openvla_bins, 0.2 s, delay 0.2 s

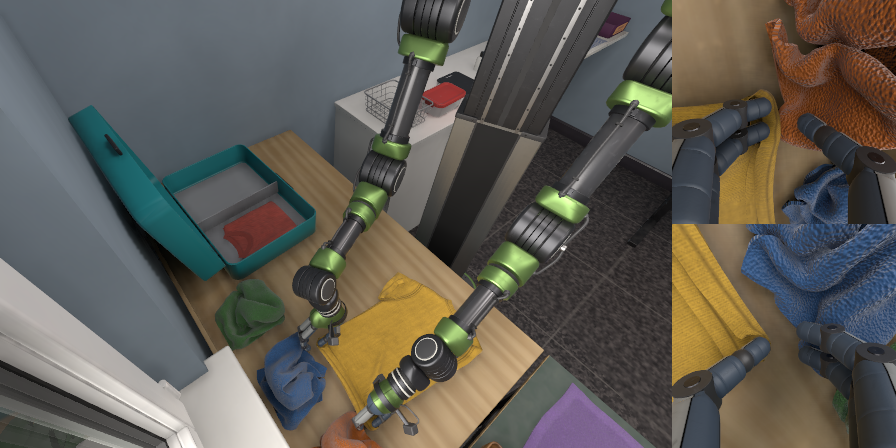R -56 311 917, -33 77 55, -91 -9 -41, 22, tips 0 -20 146, 12 19 146, -12 19 147. L 72 453 800, -33 77 55, -81 8 -59, 22, tips 0 20 146, 12 -19 146, -12 -19 147. Base. Camera 942, 3 -64 -77

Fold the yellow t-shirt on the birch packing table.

127 128 126 128 128 129 45 128 128 128 128 128 128 128 128 128 127 128 127 128 128 128 45 128 128 128 128 128 128 128 128 128 128 128 128
